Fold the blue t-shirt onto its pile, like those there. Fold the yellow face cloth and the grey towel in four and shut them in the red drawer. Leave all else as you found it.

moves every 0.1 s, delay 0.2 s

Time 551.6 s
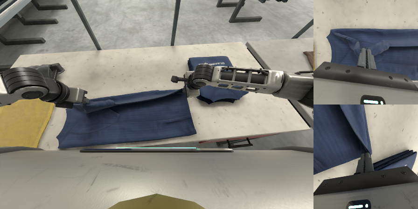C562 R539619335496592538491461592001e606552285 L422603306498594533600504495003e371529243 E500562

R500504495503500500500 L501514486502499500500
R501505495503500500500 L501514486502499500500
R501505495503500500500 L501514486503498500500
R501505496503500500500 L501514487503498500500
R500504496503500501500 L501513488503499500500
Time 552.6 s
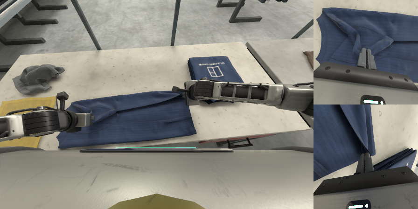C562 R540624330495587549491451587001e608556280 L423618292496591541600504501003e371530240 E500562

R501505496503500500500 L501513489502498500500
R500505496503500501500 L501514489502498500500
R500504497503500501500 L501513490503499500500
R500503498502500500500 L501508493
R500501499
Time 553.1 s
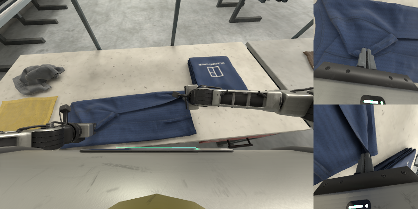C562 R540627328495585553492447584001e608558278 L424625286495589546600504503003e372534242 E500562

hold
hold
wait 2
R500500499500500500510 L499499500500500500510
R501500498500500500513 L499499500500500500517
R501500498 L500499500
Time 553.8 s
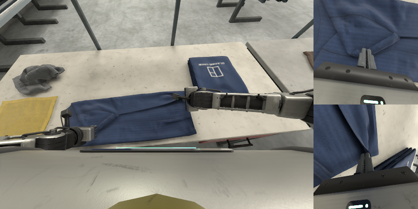C562 R540627327495584554492446584011e608558278 L424626285495588547600503503003e372534242 E500562

R500500498500500500507 L501498500500500500510
R500500498 L500498500
R500500497 L500498500
L500499500
hold
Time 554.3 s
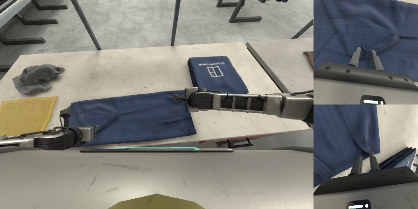C562 R540627326495584554492446584021e609559277 L424626285495588547600504503030e372534241 E500562

hold
R499496509494500499497 L496497508496496498500
R498492518488500499496 L492495517491493497497
R496491522486500499500 L491495520489492496500
R496494518485500499500 L492496518490492496500
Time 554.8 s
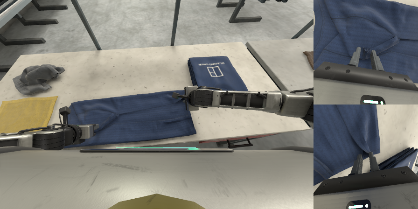C562 R540626329496588547491453588017e607556281 L422624288495591541600502508030e371533242 E500562

R497495515485500498497 L494497514490492496500
R497497512485500498495e485490519 L495499512489492496497
R497499510486500499500 L496500510489492496500
R498501507486500499500 L497501507490492496500
R497507505488500499500 L498507504489493497500
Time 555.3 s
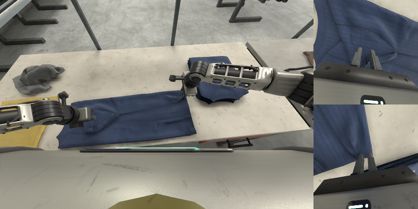C562 R538624337498598522490478597012e600552291 L419623296497597522597497523024e372533245 E500562

R497512504490500499500 L498512503489494498500
R498516502490500499500 L499515501488494498500e505507520
R499515500491500499500 L500515499489494499500e505508518
R500510498 L500509498493497500500e503504511
R500503496 L501504494497499500500e501502502
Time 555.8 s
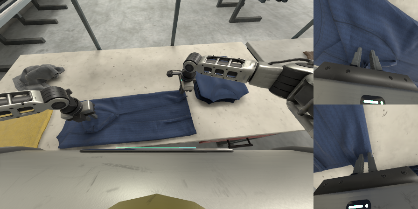C562 R537630339500600501490499600012e591554295 L418629297500600502594499535024e374536253 E500562

R501500492500501500500 L502500491499500500500
R501501489 L504501486499500500500
R502501486 L505500484499500500500
R502500483 L506500481
R502500481 L507500479499500500500
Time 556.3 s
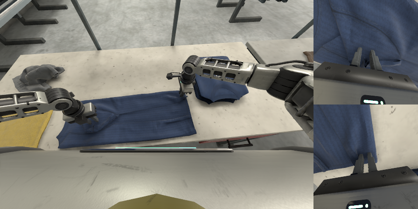C562 R537631334500600500491500600012e593554294 L420630291500600498594501535024e374537252 E500562

R501500481 L507500478
R502500481 L507500478499500500500
R502500481 L508500479499500499500
R502501482 L508500482498500499500
R501500483 L508500484
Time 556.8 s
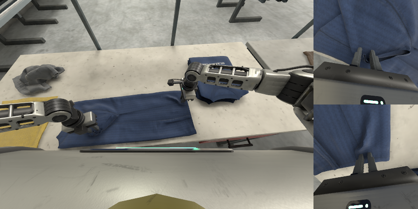C562 R538631324500600501491499600012e598555290 L424630280501600497594501535024e373536249 E500562

R501500485 L508500487499500500500
R501499488 L507500490499500500500
R501497490500498500500 L507497494498502500500
R501493492500496500500 L506494496497503500500
R501486493499496500500e505490501 L506488497496504499500
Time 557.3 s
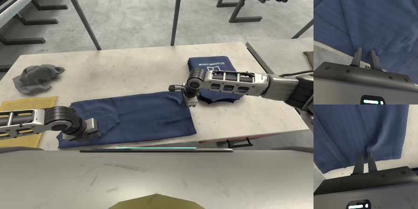C562 R539630317500600501490499599012e602555287 L428630274501600494594501534024e373537249 E500562

R501480494499496500500 L507484498496504499500
R501477495500496500500 L507481498496504499500
R500477496500497500500 L507481499496504499500
R500485498500498500500 L504488499
L502496500
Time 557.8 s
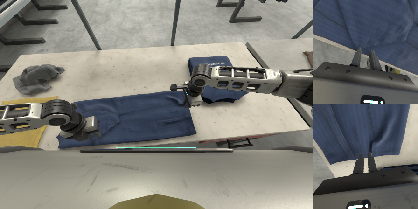C562 R539620314500600500483500598012e604550287 L431621273502599487596502527024e373535249 E500562

hold
L500500500
B499500500
B491500500
B478500499
B469500499
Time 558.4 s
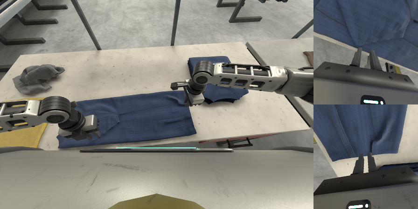C562 R539619313500600500482500598012e605549287 L432620272502599486596502527024e373535249 E500562

B471500499
B484500500
R500501502
hold
hold
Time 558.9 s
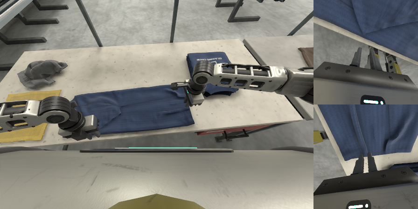C562 R539619313500600500482500598012e605549287 L432620273502599487596502527024e373535250 E500562

hold
hold
hold
R499498510500494500500 L510497509502501500500
R498496520500487500500 L521493518504502500500
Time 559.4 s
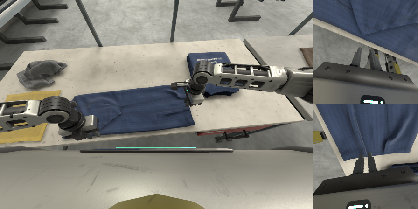C562 R539619313500600500482500598012e605549287 L432620273502599486596502527024e373535249 E500562

R498496525500484500500 L526492523505502500500
R498497524500484500500 L527492523505502501500
R498497523500485500500 L529493520504503501500
R498497522500485500500 L530494517504503500500
R499498520500484500500 L532496514505502500500
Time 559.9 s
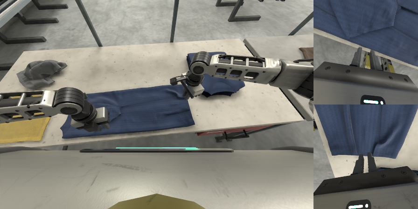C562 R538617325500600500457500590012e600547292 L445616283500600494597501523024e379542264 E500562

R498499518500484500500 L533498512505502500503
R499499516500484500500 L536499508503502500500e528515533
R499499514500484500504 L539500506501502500500e532515534
R499500513501484500500 L543500505500502500500e538516534
R499501512501484500504 L546500505500502500504
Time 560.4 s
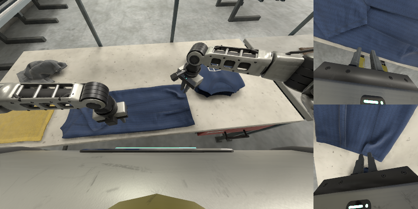C562 R537616334500600499432501574016e596546296 L463615289500600500598500519027e392551281 E500562

R499501511500484500500 L549501506500502500500
R500502511500484500504 L551502506500502500500
R499502511500484500500 L551502505500502499500
R499503510500484500504 L551501505500502499504e550507518
R499503509500484500500 L550501505500502500500
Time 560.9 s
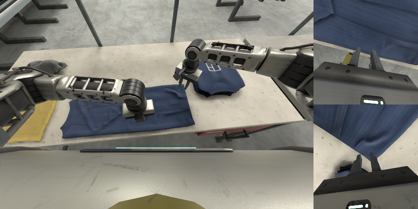C562 R537617340500600500414500550024e592545298 L489616292500600500599500516031e417559295 E500562

R499504509500483500504 L549502505500502500500
R500504508500483500500 L546502504500502499500
R500504507500484500504 L543502504500502499505
R499504506500484500500 L539502504501502499500
R499505505500484501504e496498503 L535503504501502499500
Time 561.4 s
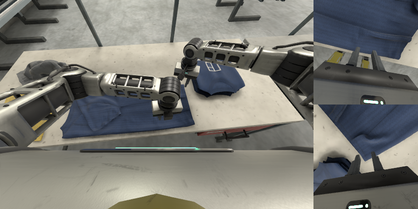C562 R537619345500600500402500522036e589546300 L514617294500600499599501512040e443562300 E500562

R500505504500484500500 L530505503
R500505503501484500500 L528506502500501500500
R500506502501489500500 L527508502
R501507501500495500500 L526510502e525498495
R500508501500498500500 L523511501
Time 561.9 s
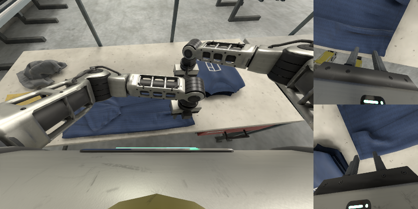C562 R537622347500600500400500495040e588546300 L531620296500600500600500510040e459562298 E500562

R500509501500498500500 L519511501
R501509501500498500500 L515512501
R500509501500498500500 L510511501
R500509500 L506511500
R500508499 L503510500
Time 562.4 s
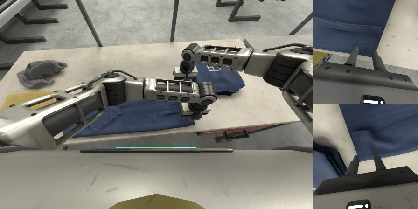C562 R537627347500600500400500491040e586548300 L540626297500600500600500510040e469563295 E500562

R500508500 L501509501
R500508500 L500508500
R500505500 L500506500
L500502500
hold
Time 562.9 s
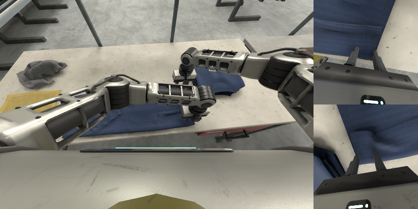C562 R537631347500600500400500490040e585550300 L541631297500600500600500510040e470565293 E500562

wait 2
L500500500
R500501500 L500501500
R500502500 L500502500
R500504500 L500503500
R500504500 L500504500
R500504500 L500504500
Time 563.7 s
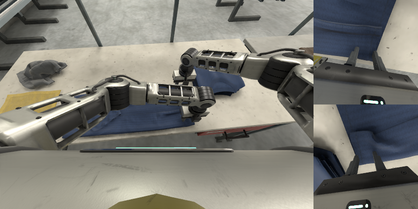C562 R537631347500600500400500490040e585550300 L541631297500600500600500510040e470565293 E500562

R500503500 L500503500
R500503500
L500502500
R500502500500500500494 L500502500500500500495
R498502500 L499502500
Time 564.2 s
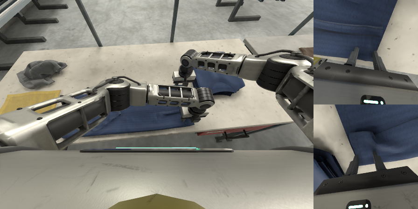C562 R537633347500600500400500490040e584551300 L541632297500600500600500510040e470566293 E500562

L498502500
R499503499
R499503499500500500496 L498503500500500500495
R498503499 L497503500
R498503499499499500497
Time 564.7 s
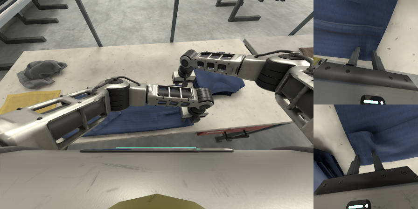C562 R536633348500600500400500491031e584551300 L541633297500600500600500510030e470566293 E500562

hold
R498503500500500501497 L497503500499499501495
R497503499 L496503500
R498503499500500500497 L496503500500500501497
hold
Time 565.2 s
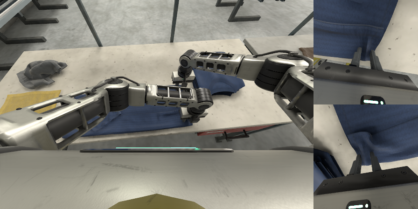C562 R535633348500600500400500490026e583551300 L541633297501600500599499510026e469566293 E500562

R499503499499500500497 L497503501500500501497
R498503499 L497504500
R498503499500500500497 L497503500500500500497
R498503499
R499503499500500500497 L497503501499500501497
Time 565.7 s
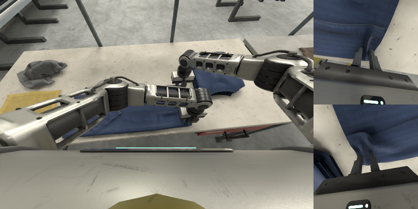C562 R535633347500600500400500490018e583551301 L540633296501600501600499510018e468566293 E500562

R498503499 L497504501
L497504500500499501497
R499504500499500500497 L497503500
R498504499499500500492 L496503500500500500493
R496503499500500500493 L495504500500500500494
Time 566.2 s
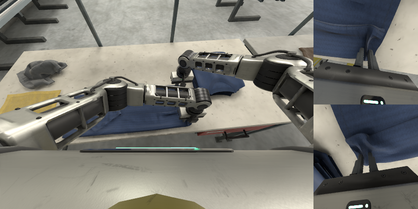C562 R534633347500600500400500490013e582552301 L539633296500600500599500510013e468566294 E500562

R496503499 L495504500500500501495
R497503499
hold
hold
L497503501
